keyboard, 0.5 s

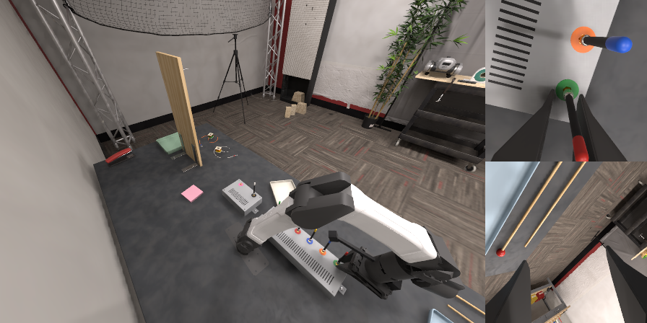R 600 479 -34, 59 67 45, -15 -46 87, 75. L 313 593 204, -14 98 16, 68 -3 73, 24. Camera 656, 0 64 77, 100 0 0

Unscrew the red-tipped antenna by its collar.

L> a5 w1 e56 j1
